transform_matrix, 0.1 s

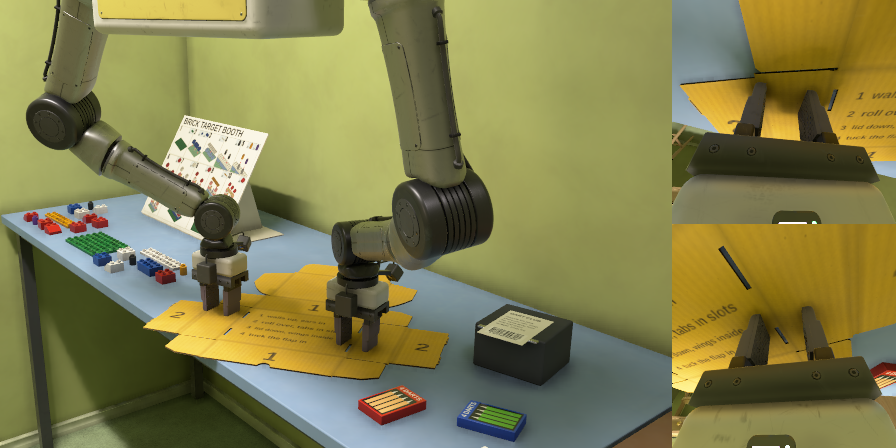R 238 -77 15, 1 0 -100, 6 -100 0, 40. L 217 218 15, 0 0 -100, 6 -100 0, 39. Base. Camera -772 -730 556, 79 55 -27, 57 -82 1
right matrix: 0.998 0.064 0.006 0.238 0.064 -0.998 0.002 -0.077 0.006 -0.001 -1.000 0.015; gripper: 0.040
left matrix: 0.998 0.063 0.003 0.217 0.063 -0.998 -0.003 0.218 0.003 0.003 -1.000 0.015; gripper: 0.039
base: 0.000 0.000 0.000

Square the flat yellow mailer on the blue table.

right matrix: 0.999 0.037 0.002 0.226 0.037 -0.999 -0.006 -0.075 0.001 0.006 -1.000 0.009
left matrix: 0.999 0.046 0.003 0.212 0.046 -0.999 -0.003 0.224 0.003 0.003 -1.000 0.010; gripper: 0.040
